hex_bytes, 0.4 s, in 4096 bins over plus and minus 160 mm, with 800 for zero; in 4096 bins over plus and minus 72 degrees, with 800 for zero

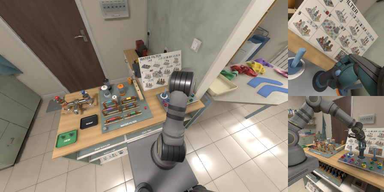R 271 599 583, -1 100 -1, -6 0 100, 28, tips 12 17 105, 18 57 106, 3 58 105. Base. Head -19 51. Camera 1543, 0 78 63, 100 0 0

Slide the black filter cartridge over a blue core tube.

7FE8087E6800800800AA97F476081D80787281B7FB81F80A800800800800800
